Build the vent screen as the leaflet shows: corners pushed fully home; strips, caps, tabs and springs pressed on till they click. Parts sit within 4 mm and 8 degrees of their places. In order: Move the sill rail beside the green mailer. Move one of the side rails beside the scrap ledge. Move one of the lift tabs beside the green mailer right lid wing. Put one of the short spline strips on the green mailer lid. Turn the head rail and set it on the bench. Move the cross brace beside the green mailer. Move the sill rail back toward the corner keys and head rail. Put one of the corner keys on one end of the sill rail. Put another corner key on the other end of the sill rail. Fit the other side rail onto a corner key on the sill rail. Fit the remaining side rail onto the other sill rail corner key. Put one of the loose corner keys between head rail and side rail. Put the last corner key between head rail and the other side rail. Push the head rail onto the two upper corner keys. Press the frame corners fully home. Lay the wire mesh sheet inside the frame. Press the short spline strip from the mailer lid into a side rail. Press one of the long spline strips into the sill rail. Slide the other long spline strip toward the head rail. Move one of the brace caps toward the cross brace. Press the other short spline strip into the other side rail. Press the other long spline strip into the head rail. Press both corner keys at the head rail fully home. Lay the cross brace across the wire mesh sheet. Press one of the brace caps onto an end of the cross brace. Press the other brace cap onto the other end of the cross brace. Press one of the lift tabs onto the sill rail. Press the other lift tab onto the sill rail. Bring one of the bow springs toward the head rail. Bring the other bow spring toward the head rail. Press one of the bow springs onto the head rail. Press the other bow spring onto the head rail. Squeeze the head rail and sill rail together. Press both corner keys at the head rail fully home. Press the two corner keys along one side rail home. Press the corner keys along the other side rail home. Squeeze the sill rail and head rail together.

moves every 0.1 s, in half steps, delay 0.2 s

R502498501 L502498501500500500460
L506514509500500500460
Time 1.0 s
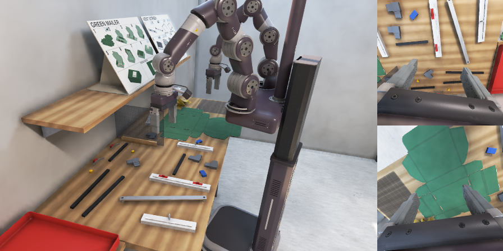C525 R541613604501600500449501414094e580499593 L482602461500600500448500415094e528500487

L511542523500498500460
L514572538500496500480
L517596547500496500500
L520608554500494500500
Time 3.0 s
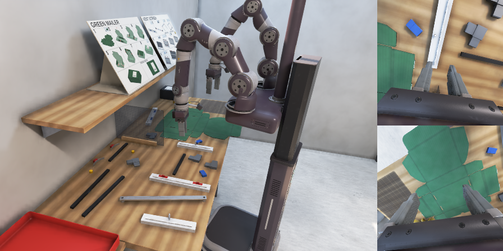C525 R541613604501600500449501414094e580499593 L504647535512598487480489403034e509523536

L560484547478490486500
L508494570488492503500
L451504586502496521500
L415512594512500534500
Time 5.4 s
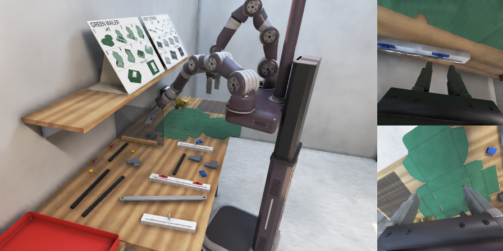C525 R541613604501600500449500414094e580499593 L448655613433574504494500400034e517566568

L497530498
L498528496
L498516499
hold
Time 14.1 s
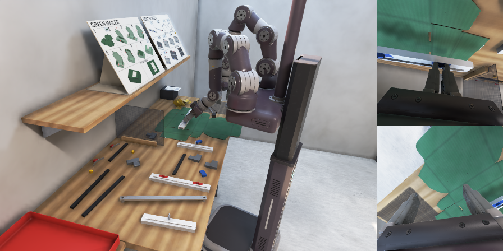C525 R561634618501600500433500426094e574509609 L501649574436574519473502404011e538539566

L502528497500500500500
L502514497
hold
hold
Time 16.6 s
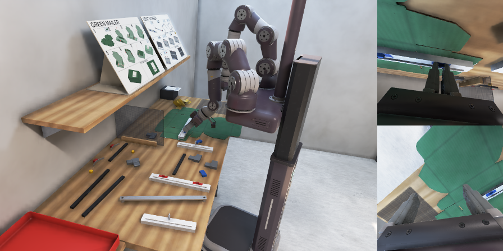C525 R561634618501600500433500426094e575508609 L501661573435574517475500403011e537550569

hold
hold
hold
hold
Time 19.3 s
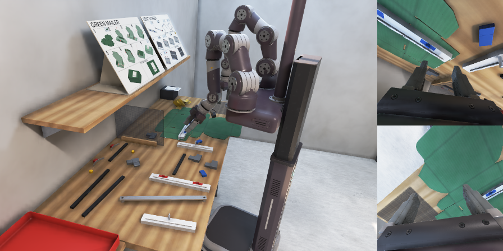C525 R561634618501600500433500426094e575509609 L503652558444583506524523406054e533535558

L510500443523442482500
L508500442522442484500
L508500442521440485500
L510500443521438485500
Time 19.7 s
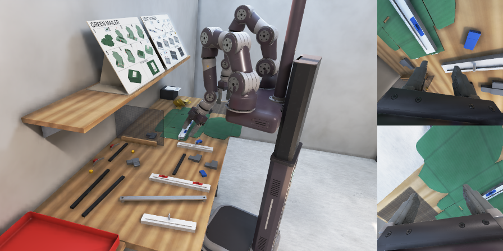C525 R561634618501600500433500426094e575509609 L505652546455589500563532429054e527532550

L510500443519438484500
L510500443518440486500
L510500443518440486500
L512500444517438487500
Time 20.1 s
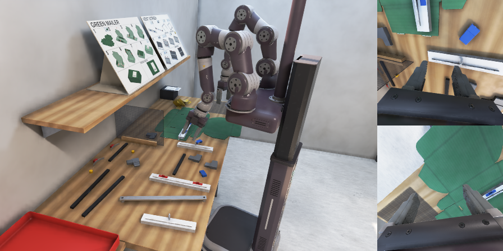C525 R561634618501600500433500426094e575509609 L506652534466594496590531468054e522529538

L510500446515438486500
L509500444512438487500
L509498444512436487500
L510498446510436487500
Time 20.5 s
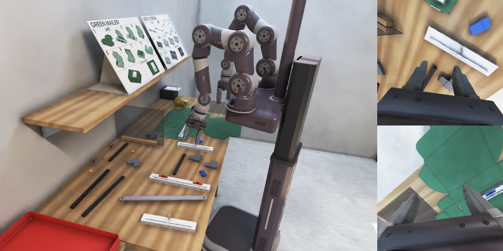C525 R561634618501600500433500426094e575509609 L508653522478597496596523514054e518527525

L510500446510436487500
L510500446508436489500
L510500446507436488500
L508498452507442488500
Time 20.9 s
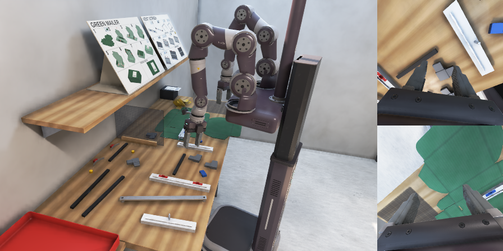C525 R561634618501600500433500426094e575509609 L510653511489599496581511557054e517526511

L506498458506450489500
L504500468505462494500
L504500478504472495500
L504500488502484497500
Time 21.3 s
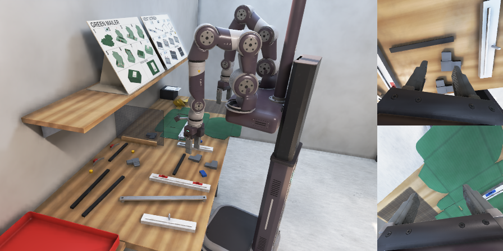C525 R561634618501600500433500426094e575509609 L511652501499600499553502585054e520526501

hold
L503500500
hold
hold
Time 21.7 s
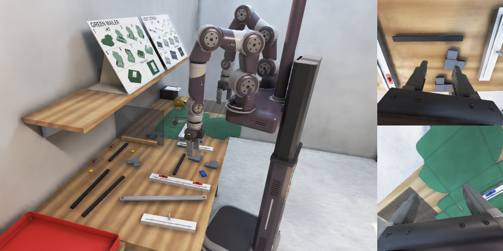C525 R561634618501600500433500426094e575509609 L511653499500600501545499589054e521527500

B499506503
B496516509
B493528516
L497502490500500500500 B490539522
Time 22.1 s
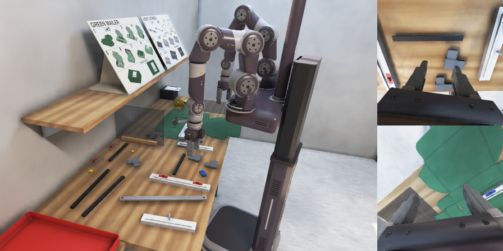C525 R560634617500600499434500425094e573509606 L511652498500600500544500590054e520527496

B487549527
B485557531
B484562535
B483565537
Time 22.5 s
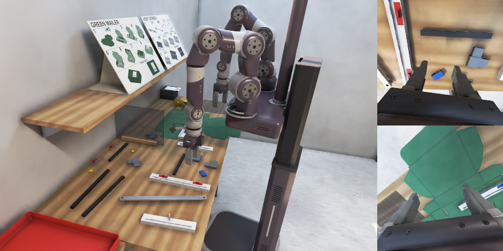C525 R550634597501600500439500421094e563508585 L509653474500600500538500592054e516527471

B482566538
L503498500 B482565536
B483562535
B485556532
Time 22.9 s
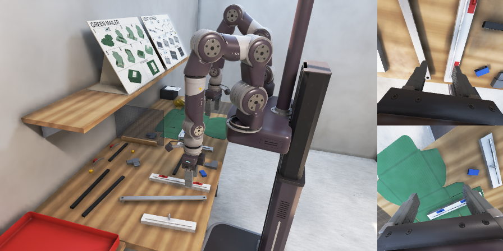C525 R537634564501600500448500415094e551508554 L509653438500600500528500596054e517526436

B487548528
B490539522
B493529516
B496517509
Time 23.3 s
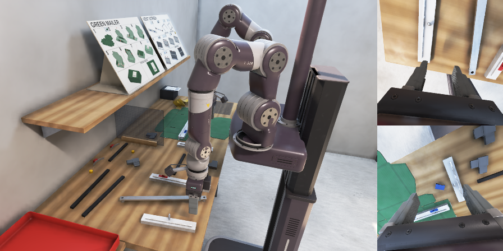C525 R529633536501600500455501411094e544509530 L512653408500600500520499598054e520526410

hold
hold
hold
hold
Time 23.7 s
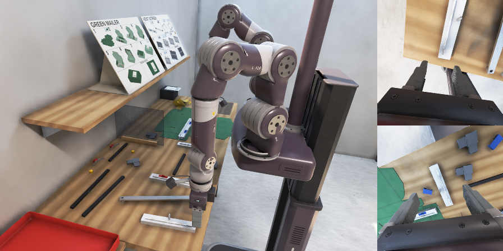C525 R527634528501600500457501410094e543509525 L513653400500600500517500598054e520526404

hold
L501500496
hold
hold
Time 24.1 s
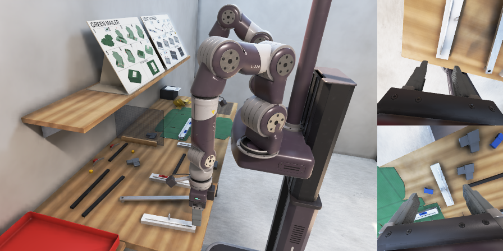C525 R527634529501600500457500410094e543509524 L513653401500600500518500598054e520526404

hold
R501504488500484500460 L471500509
R500508473500464500460 L441500516
R498514459500446500467 L419502522
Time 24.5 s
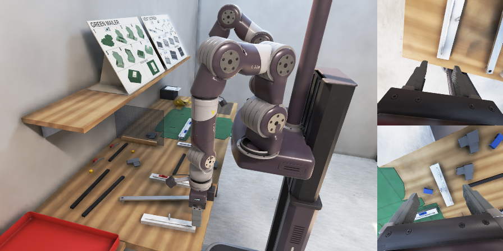C525 R527634529501600500458500409091e542509524 L513653401500600500517500598054e518526404

R497518450500436500500 L413502523
R498518446500432500500e489518462 L426502520
R499518447499430502500e501520458 L445502514
R502518447499430502500 L471500509
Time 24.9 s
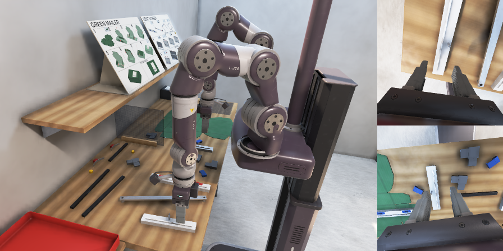C525 R526637520501600500496500400043e539511517 L496653405501600500518500598054e502527408

R503518445499430502500
R502518444500430500500
R499518444500430500500
R498518446499430502500
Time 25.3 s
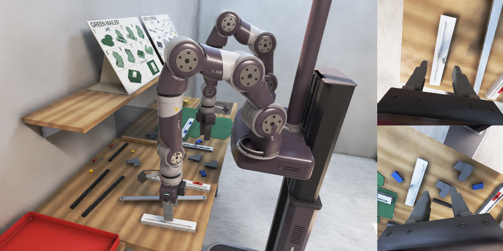C525 R526641509500600500545500411043e537515509 L491654407501600500518500598054e499528409

R500520446499430502500
R502520447499430502500
R504520448500430500500
R502520447500430500500
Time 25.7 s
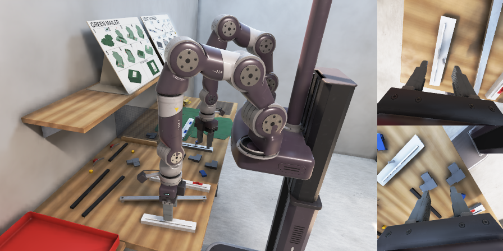C525 R525645498500600501582500443043e536519499 L491654407500600500518500598054e499528409

R502520447500430500500
R501520448497430500500
R501520448497432500500
R500522453499438502500
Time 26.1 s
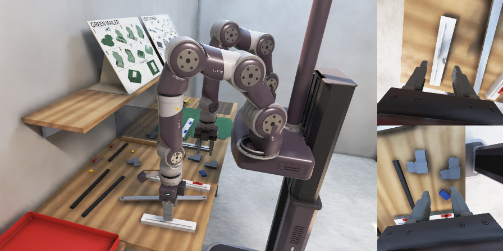C525 R525650486500600501600500497043e534523489 L491654407500600500518500598054e499528409

R500522460499446502500
R502528474498462499500
R503532485498478499500
R502522494
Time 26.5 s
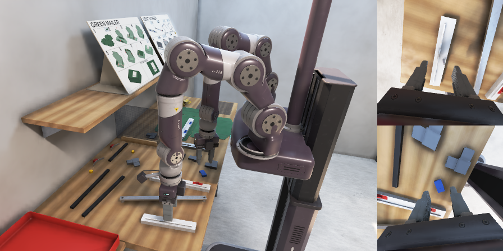C525 R524654478500600500595500532043e532528482 L491654407500600500518500598054e499527409

R501506498499498502500
R502498501
hold
hold
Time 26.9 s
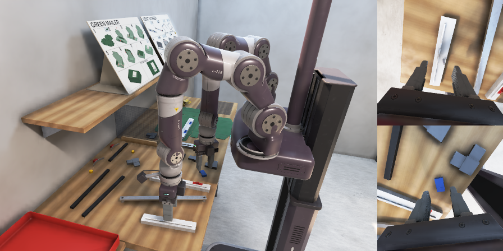C525 R524658476500600500592500538043e532531481 L491654407500600500518500598054e499527409

hold
R502500504
L502498504
hold
R503498502 L503498502
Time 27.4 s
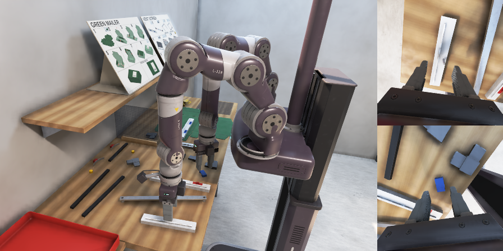C525 R524658476500600500592500538043e532531481 L491654407500600500518500598054e499528409

hold
hold
R502516504
R502534504
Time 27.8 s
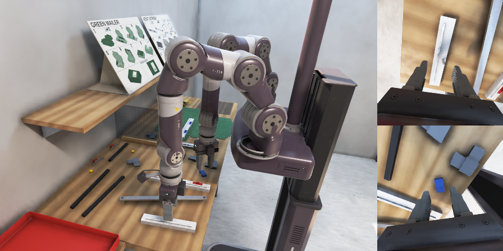C525 R524658477500600500592500538043e532531481 L491654407500600500518500598054e499528409

R504540505
R502534504
R500524503
R502514501
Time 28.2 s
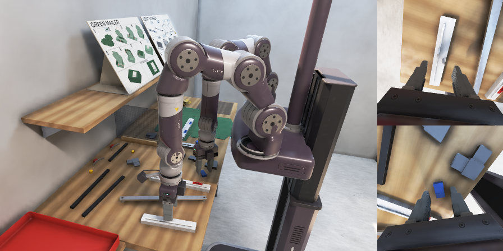C525 R524665477500600500592500538043e532539482 L491654407500600500518500598054e499528409

hold
R502500501
hold
hold
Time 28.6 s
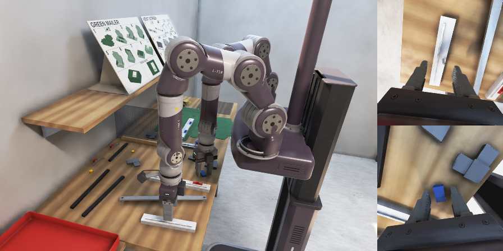C525 R524667477500600500592500538043e532541482 L491654407500600500518500598054e499528409

R503500502
R503506502
R504510501
R503510500
R502498501
hold
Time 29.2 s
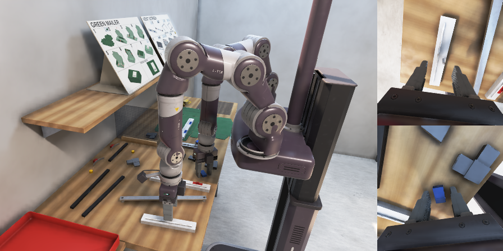C525 R524668477500600500592500538043e532541482 L491654407500600500518500598054e499528409

hold
hold
hold
hold
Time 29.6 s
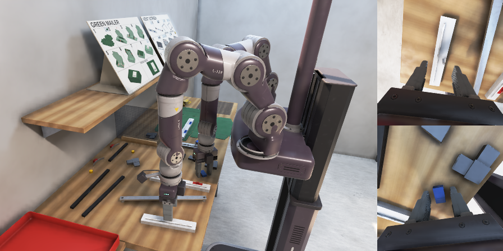C525 R524668477500600500592500538043e532541482 L491654407500600500518500598054e499528409

R503498500 L498526503
R503496500 L491552506500502500500
R503496500 L491556506
L492542504499502502500
L498524503
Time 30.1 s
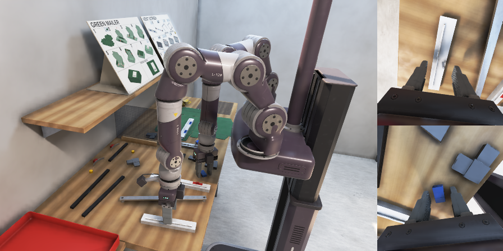C525 R524668477500600500592500538043e532541482 L490661408501600500518499598054e497536409

hold
hold
R502498501502502501460 L499496502499500502460
R502500501502502501460 L500498500500500500460
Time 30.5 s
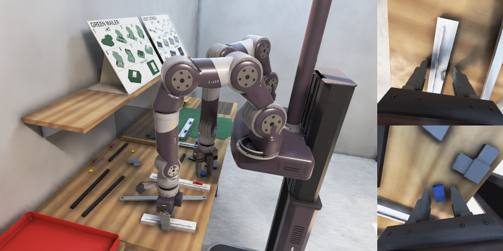C525 R525668477500600500592500538043e532541482 L489665408500600500519500598054e497539410

R502500501499500502472 L502498501500500500464
hold
hold
hold
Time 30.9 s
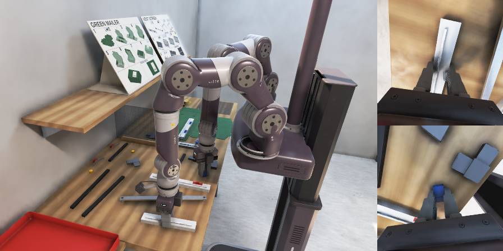C525 R524668477499600500593501538020e533541482 L488665408500600500519500598031e497539410

R502500501
hold
hold
R503470502 L502472501
R504444501 L500450500
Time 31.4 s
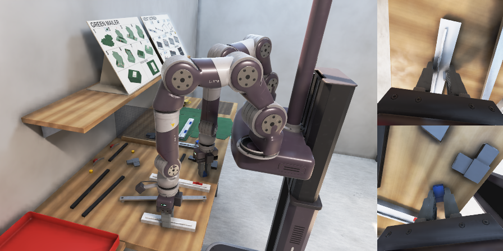C525 R524668477499600500593500538020e533541482 L488665408500600500519500598031e497539410

R504440501502502501500 L494452498
R504452501 L488468496500502500500
R502458501500500500500 L480478493
R502460501 L479478492500502500500
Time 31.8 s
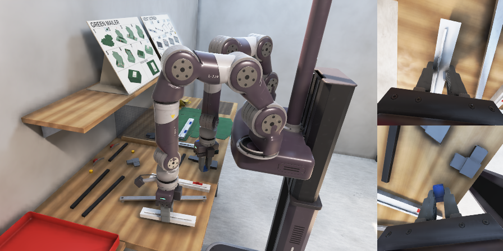C525 R525658477499600500593501537020e535531482 L487658407500600500519500598031e495531409

R502460501 L479480495500502500500
R505458504 L476480495500502500500
R508448516 L461486486500504500500
R513438527 L442494477498506499500
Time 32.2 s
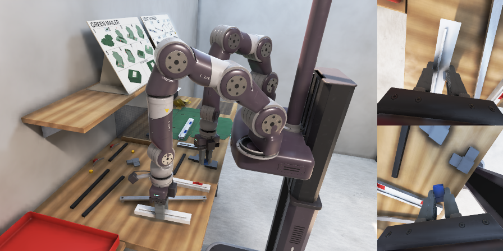C525 R524650477499600500593501537020e535522483 L483654406500600500521500598031e493527408

R518442543498500499500 L436504472497506500500
R525464571497500498500 L444524478499506502500
R534486599497500498500 L459540485
R538496613 L478544493
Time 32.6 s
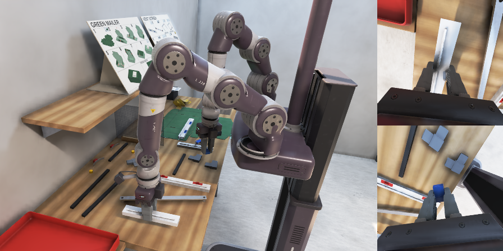C525 R527638483499600499593501537020e536511490 L471654401500600500524500597031e490531405

R543498616500500500500 L496536499
R543498616502500501500 L503520502
R542498618
R540498617504500501500
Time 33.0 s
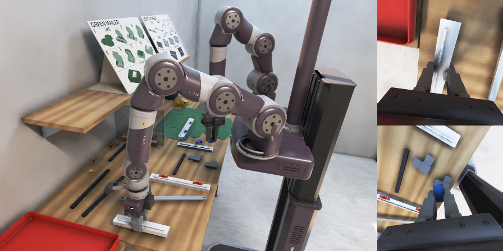C525 R534637505500600496593502537020e542510511 L467662400500600500525500597031e487539404

R540500617506500499500
R540504617508500499500
R538518610
R528554580507500498500
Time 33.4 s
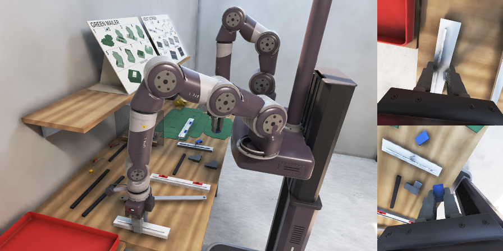C525 R542638529499600496593502537020e550511530 L467663400500600500525500597031e486539404

R517586547
R507596520
R504588505
R502570501
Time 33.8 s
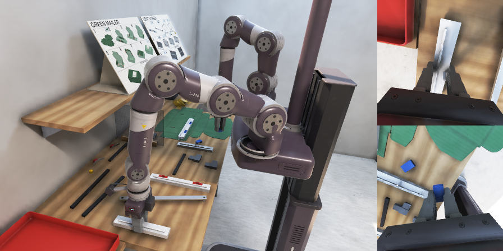C525 R547651543500600499593500537020e553526538 L467663400500600500525500597031e486539404

R503550500
R503526500
hold
hold
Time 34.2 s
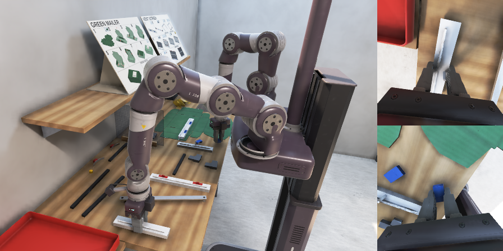C525 R547664543500600500593500537020e554538537 L467663400500600500525500597031e486539404

hold
R500504500 L503502500
R499508502500498500500 L503506500
R499510502 L503510500
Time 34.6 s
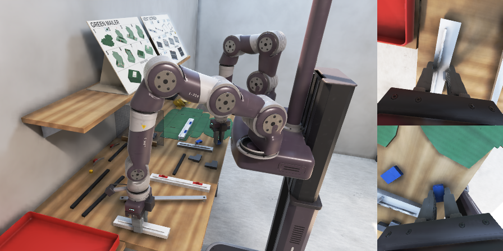C525 R547665543500600500593500537020e554538537 L467663400500600500525500597031e486539404

R500512500 L500510500
R500510500 L500510500
R502506501 L503506500
R500502503 L503504500
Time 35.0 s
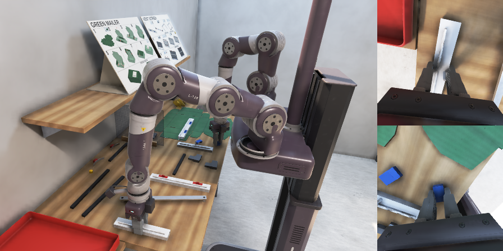C525 R547667543500600500593500538020e553541537 L467665400500600500525500597031e486541404

hold
L503504500500500500500
R501500498
hold
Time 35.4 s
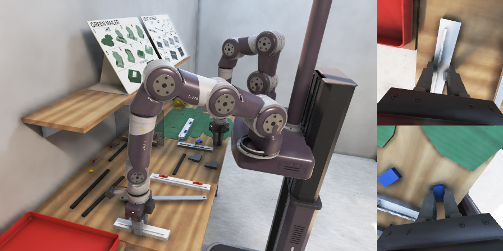C525 R546668543500600500593500538020e553541537 L467665399500600500526500597031e486541404

R501500498500498500514 L502504501500500500514
L502502501
R502498501500500500500 L500494500
R502484501 L503480500
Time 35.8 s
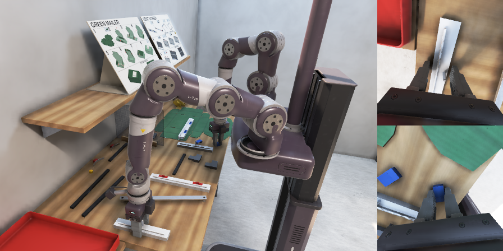C525 R546668543500600500592500539034e553541537 L467666400500600500526500597045e485542404

R503472502 L503468500
R502470501 L503468500
R503474500 L503474500
L502484501
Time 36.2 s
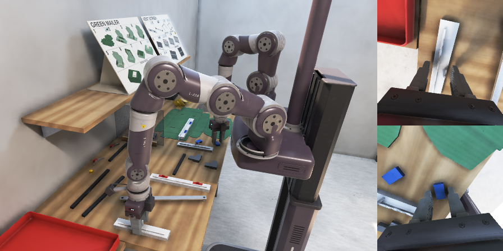C525 R546663543500600500592500538034e553537537 L467661399500600500526500597045e487538404

R502494501
hold
hold
R496472495500502500500
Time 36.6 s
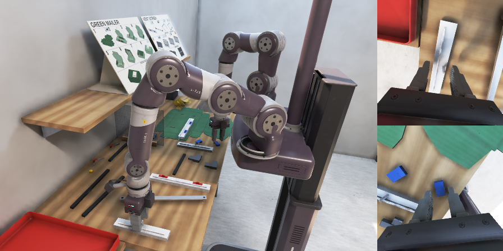C525 R546662543500600500592500538034e553535538 L467659400500600500526500597045e488536404

R486448485500506500500
R458452459499518502500
R430474433499528502500
R412490417500536500500
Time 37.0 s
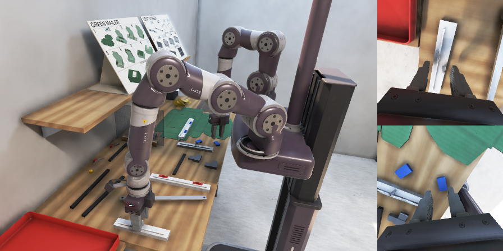C525 R542654540500600500594500533034e550527534 L467659400500600500526500597045e488536404

R407498414499538502500
R407500414496538502500
R413500416496536502500
R426500428497532500500
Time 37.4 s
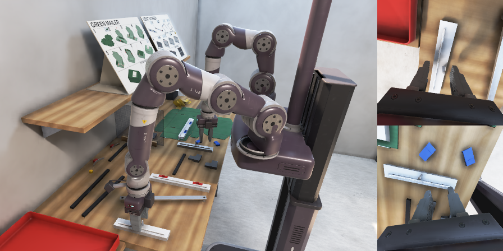C525 R524653523500600501600500508034e534526521 L467659400500600500526500597045e488536404

R440500440499526502500
R448500449499522502500
R454502454498520503500e449504462 Le500504500
R458506459499520502500e457508468 Le502502501
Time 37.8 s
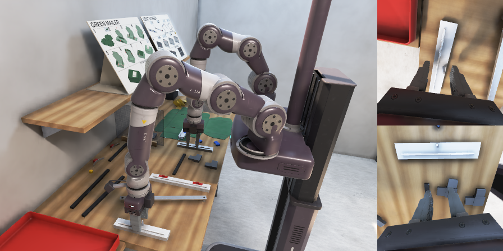C525 R509652510500600501599500488034e520526510 L467659399500600500526500597045e488536404

R463510463497518500500e478514469
R468514466499514502500e488520476
R479526477499510502500e485532484
R490532487499506502500e482534491
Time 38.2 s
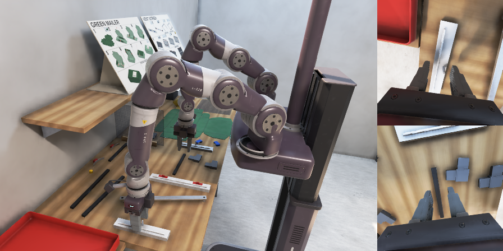C525 R501655502500600501597500476034e515528504 L467659399500600500526500597045e488536405

R498522496e488522496 L502498501
Re496510499
hold
hold
